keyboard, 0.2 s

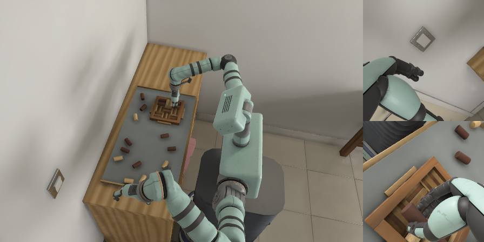R 53 1302 1130, 6 92 38, -15 38 -91, 17, tips 13 23 105, 18 54 105, 3 52 106. L -97 912 366, 0 100 0, 98 0 -18, 81, tips 13 10 103, 18 -89 104, 3 -90 105. Base. Camera 1367, 5 80 60, 100 -7 0

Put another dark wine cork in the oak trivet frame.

R> d7 f2 w8 i1 e1 x15
